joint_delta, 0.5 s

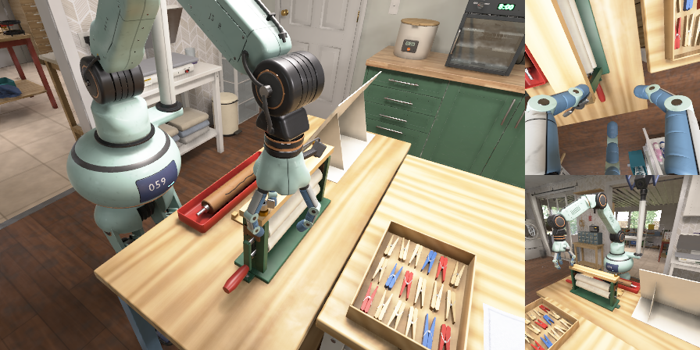R joints 9 34 83 1 60 36, 560 -82 215, -1 1 -100, 71 -71 -1, 73, tips 0 -46 147, 37 22 146, -38 22 146. Torso joints 315. Base. Camera 754 -429 598, -45 68 -58, 83 56 2

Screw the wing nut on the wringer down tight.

R529462559502478470497t500504500i500500500m500500500 B500500500
